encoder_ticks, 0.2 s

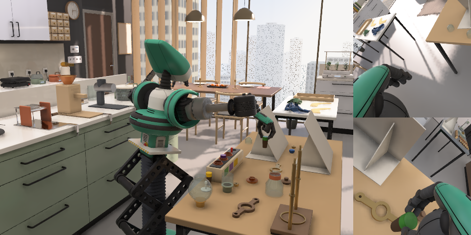R joints 118 64 -109 117 -118 96 -74, 495 -309 975, -1 0 -100, 58 -81 0, 22, tips 15 28 124, 24 65 125, 6 66 125, -10 43 56, -22 42 51. L joints 39 77 17 106 80 -104 12, 415 455 1176, 0 0 -100, -100 0 0, 96, tips 15 12 123, 21 -106 124, 4 -106 125, -13 -107 122, -28 -104 102. Torso joints 235. Base. Camera -814 -1609 1470, 49 84 -21, 86 -50 0
3386,2772,806,3381,704,3137,1203,22,15,28,124,24,65,125,6,66,125,-10,43,56,-22,42,51,2491,2926,2246,3251,2963,862,2184,96,15,12,123,21,-106,124,4,-106,125,-13,-107,122,-28,-104,102,235,0,0,2048

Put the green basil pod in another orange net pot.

3385,2768,806,3379,704,3139,1204,8,16,43,120,23,58,123,7,59,123,-11,43,56,-21,41,51,2490,2925,2246,3248,2962,862,2181,96,15,12,123,21,-106,124,4,-106,125,-13,-107,122,-28,-104,102,235,2,30,1999
